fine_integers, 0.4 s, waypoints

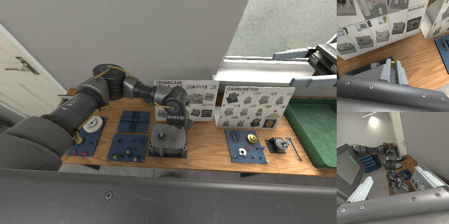R 411 -291 549, 10 97 -24, 99 -13 -8, 110. L 462 -72 153, 41 -25 -88, -52 -85 0, 12. Base. Head 3 56. Camera 121 3 750, 56 3 -83, 5 -100 0
41122,-29091,54861,-15126,-12490,-11010,11000,46179,-7184,15284,28081,-7955,7160,1221,0,0,0,512,9787

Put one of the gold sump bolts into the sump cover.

41125,-29094,54861,-15127,-12493,-11010,11000,46189,-7238,14231,28073,-7969,7159,0,1,1,-1,498,9778
